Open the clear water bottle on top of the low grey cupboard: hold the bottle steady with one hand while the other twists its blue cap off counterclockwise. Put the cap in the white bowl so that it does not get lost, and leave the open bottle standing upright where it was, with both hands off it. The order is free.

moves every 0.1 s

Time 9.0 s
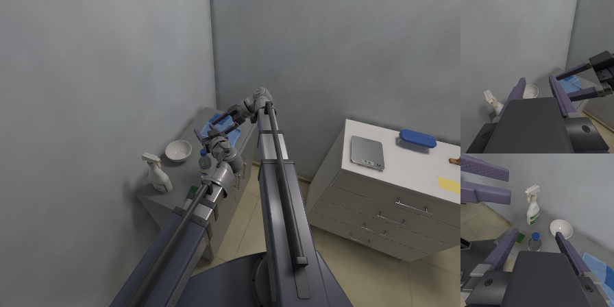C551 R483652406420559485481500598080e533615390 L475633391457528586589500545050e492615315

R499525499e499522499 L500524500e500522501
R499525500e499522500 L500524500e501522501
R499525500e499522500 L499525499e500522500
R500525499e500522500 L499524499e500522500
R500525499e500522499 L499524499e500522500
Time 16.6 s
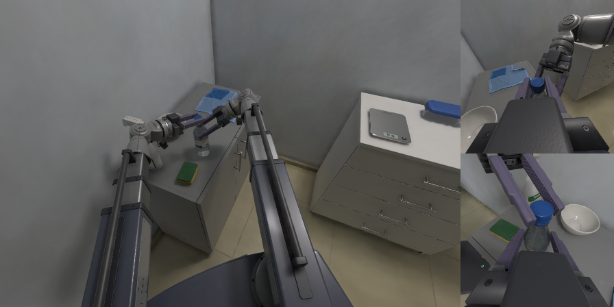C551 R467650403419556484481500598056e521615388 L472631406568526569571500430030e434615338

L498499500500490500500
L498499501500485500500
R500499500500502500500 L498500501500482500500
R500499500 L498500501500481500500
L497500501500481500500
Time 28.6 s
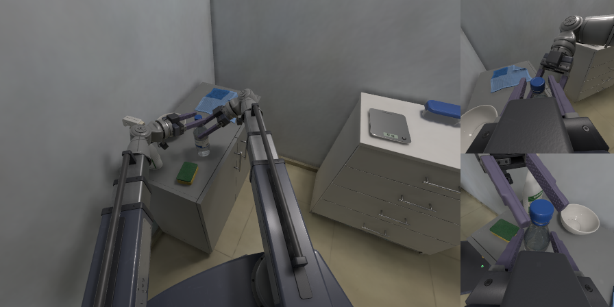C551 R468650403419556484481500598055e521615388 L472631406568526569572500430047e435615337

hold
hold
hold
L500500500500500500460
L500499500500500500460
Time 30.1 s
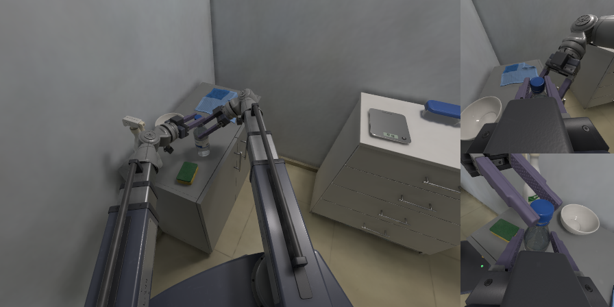C551 R467650403419556485481500598056e521615388 L471631406550525583586500449030e442615330

L498500501500482500500
L498500501500482500500
L497501501500483500500
L498501500500485500500
L498501500500486500500
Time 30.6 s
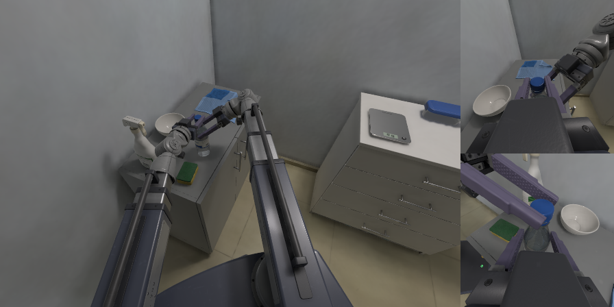C551 R467650403419556485481499598056e521615388 L470631406522525594597500478030e455615323

L498501500499487500500
L498501500500489500500
L499501500499490500500
L499501500499489500500
L498501500499488500500
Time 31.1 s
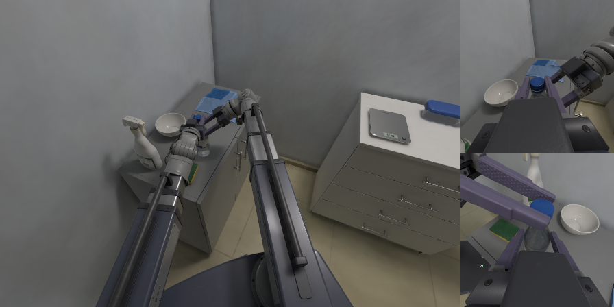C551 R468650403419556485481499598056e521615388 L470631406502525597600500498030e465615321

L498501500499487500500
L497501500499486500500
L496500500500483500500
L496500500500482500500
L496500500500481500500
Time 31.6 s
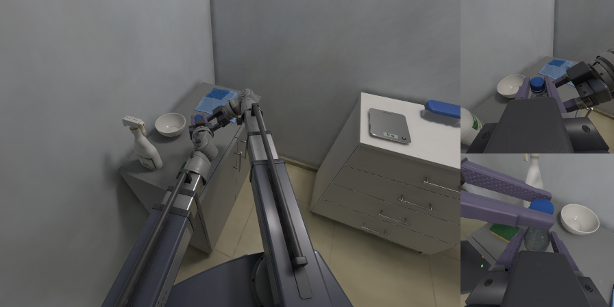C551 R468650403419556484481500598056e521615388 L469631406475525593597500526030e477615323

L496500499500482500500
L496499499500484500500
L497499499500488500500
L497499499500494500500
hold
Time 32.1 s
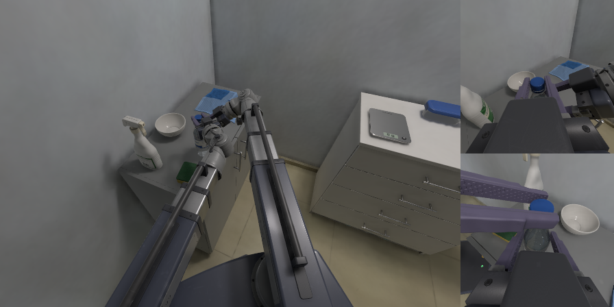C551 R467650403419556484481499598056e521615388 L469631406457525587589500545030e487615328

hold
L498499500
L498499500500499500516
hold
hold
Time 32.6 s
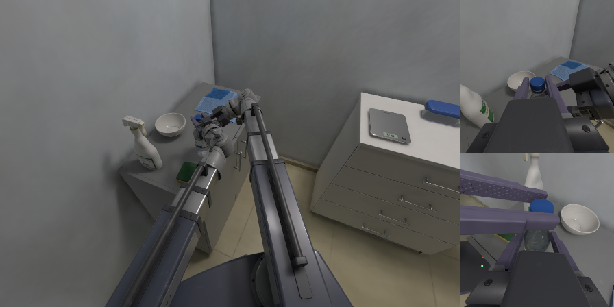C551 R467650403419556484481500598056e521615388 L468631406456525586589499545038e487615328

hold
hold
hold
L499500500500503500500
L500500500499509500500
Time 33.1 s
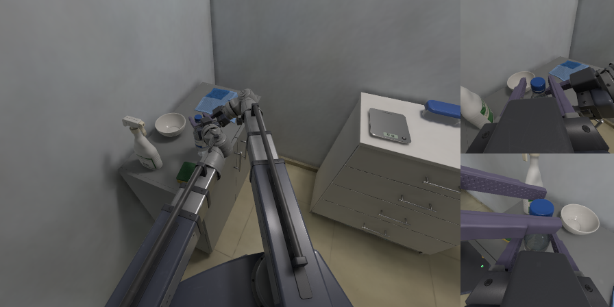C551 R467650403419556485481500598055e521615388 L468631406459525588591500542046e487615328

L501500500499516500500
L501500500500522500500
L502500500500524500500
L501498500500519500500
L501499500500514500500
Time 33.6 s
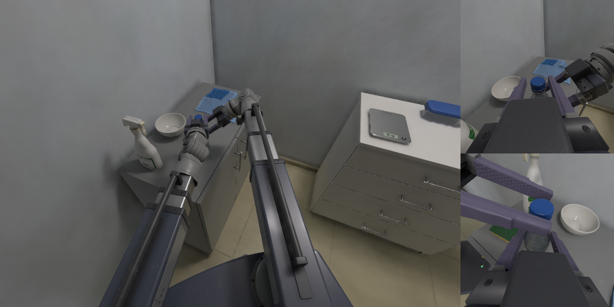C551 R468650403419556485481500598055e521615388 L469631406492525596600500508046e471615322

L501499500500512500500
L501499500500511500500
L501500499500510500500
L501499499500510500500
L501500500500510500500
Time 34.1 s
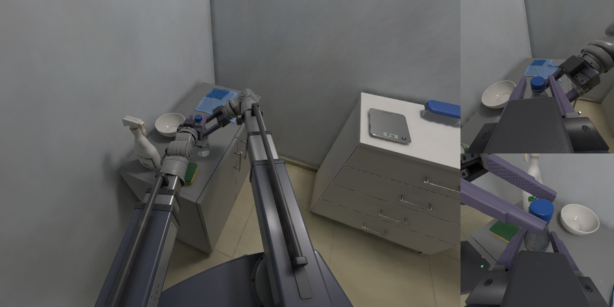C551 R467650403419556485481500598055e521615388 L470631406511525596599500489046e462615321

L501499500500510500500
L501500500500511500500
L501499499500512500500
L502499499500517500500
L503499499500522500500
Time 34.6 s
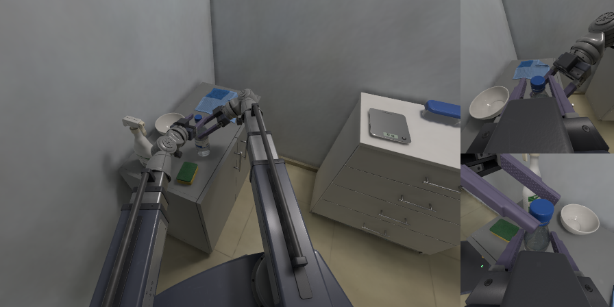C551 R467650403419556485481500598055e521615388 L471631406534526590594500465046e452615324

L503498500501526500500
L502498499501526500500
L501498498501523500500
L502499498500519500500
L501499499500512500500
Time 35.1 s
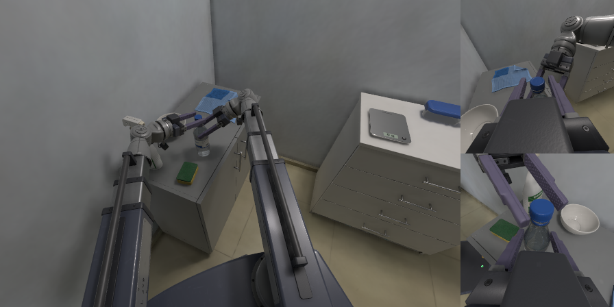C551 R468650403419556485481500598055e521615388 L472631405567525570572500431046e435615336

L500499499
hold
hold
L500500500500500500460
L500500500500500500460
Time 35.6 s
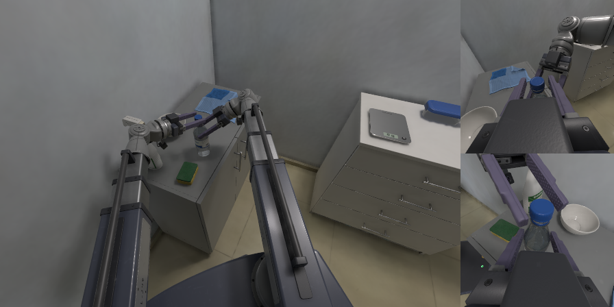C551 R467650403419556485481500598055e521615388 L472631405568525568571501429046e434615338

L500499500500500500460
L499499500500500500460
L499499500500500500465
hold
L500499500500499500500
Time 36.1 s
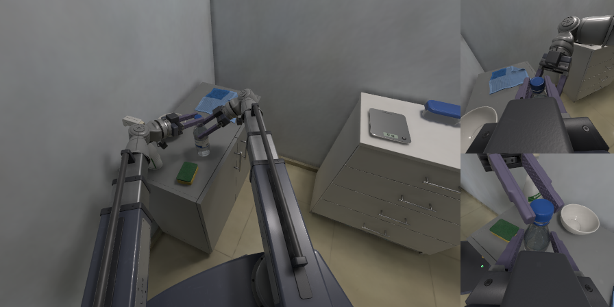C551 R467650403419556485481500598055e521615388 L472631405568525568571500429030e434615338

L499499500500495500500
L499499500500491500500
L499500501500486500500
L499500501500483500500
L498500501500482500500
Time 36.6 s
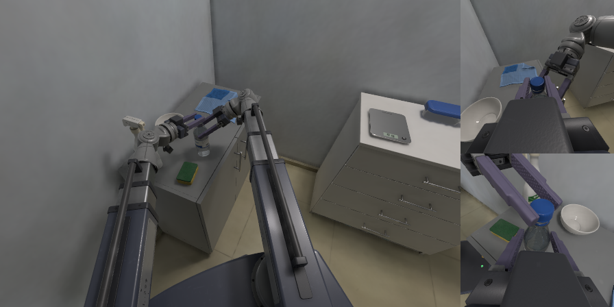C551 R467650403419556485481500598056e521615388 L471631406551525582585500447030e441615331

L498500501500482500500
L498500501499482500500
L498501501499482500500
L497501501499483500500
L498501500499486500500
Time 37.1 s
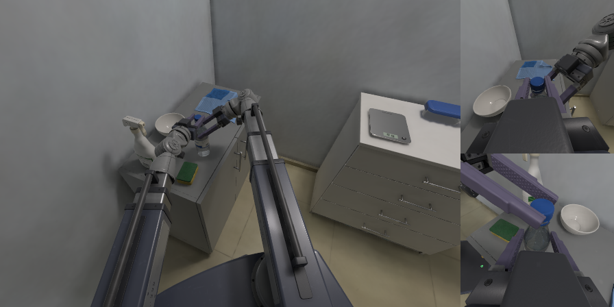C550 R467650403419556485481499598056e521615388 L470631406522525594597500477030e455615323

L498501500500488500500
L498501500499489500500
L498501500499489500500
L499501500499490500500
L499501500499490500500
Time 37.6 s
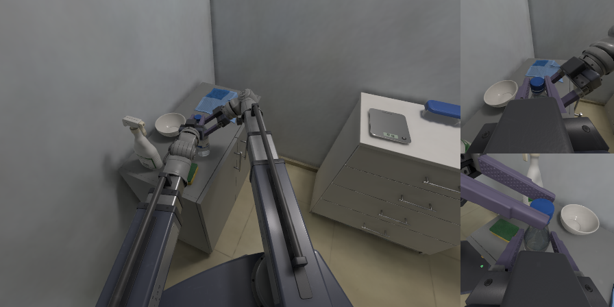C551 R467650403419556485481499598056e521615388 L470631406503525597600500496030e464615321

L498501500499488500500
L497501500499485500500
L497501500500483500500
L496500500500482500500
L496500500500482500500
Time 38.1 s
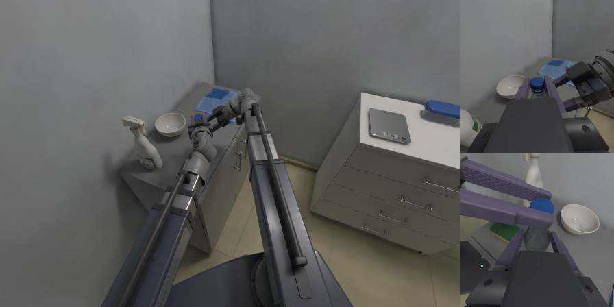C551 R467650403419556485481500598056e521615388 L469630406476525594597501524030e476615323

L496500500500481500500
L497499500500483500500
L497498499501487500500
L497497499501493500500
L498497500501497500500
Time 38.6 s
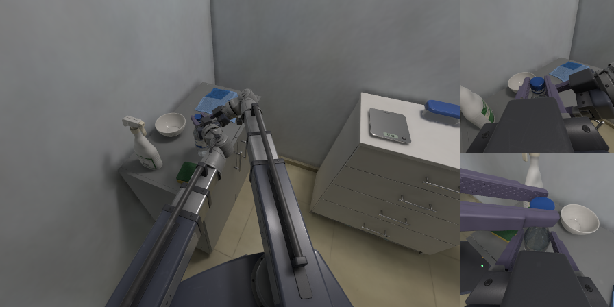C551 R467650403419556485481500598055e521615388 L468630406456524587589500545030e487615328

L499497500
hold
L499499499500500500500
hold
hold
hold
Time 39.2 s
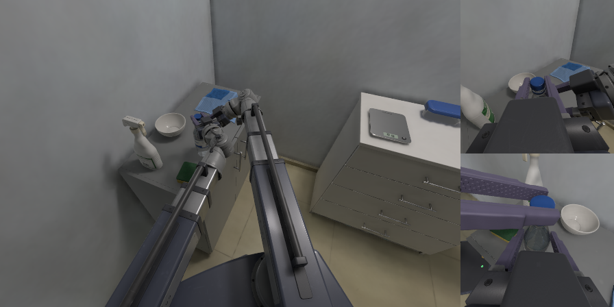C551 R467650403419556485481500598055e521615388 L468630406456523587589500545030e487615328

hold
L499499500
hold
hold
R499500500500500500524 L499497500501500501500
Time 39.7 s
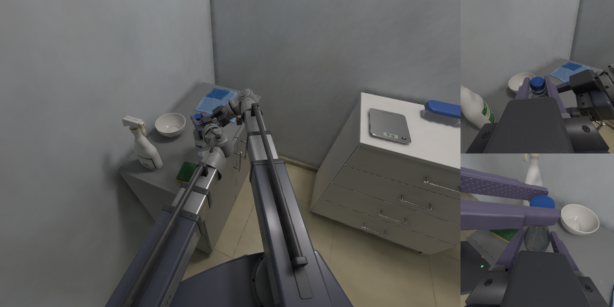C551 R467650403419556485481500598055e521615388 L468629406456523587589500545030e487615328

L499494499502500501500
L499494499503500501500
L499494499502500501500
hold
hold
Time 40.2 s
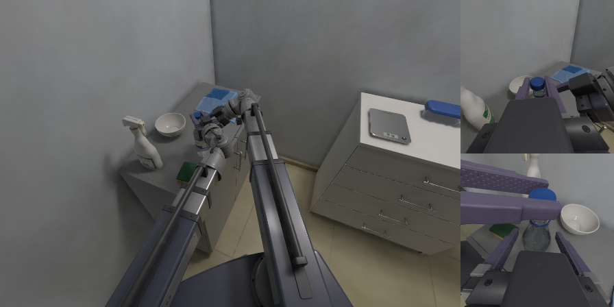C551 R467650403419556485481500598079e521615388 L468627405455520587589500545030e487615327

R501499500 L500498500
R504499500 L500497500501500500500
R514499502 L500494500502500501500
R524499504 L498492500503500502500
R530499505 L489491505503499502500
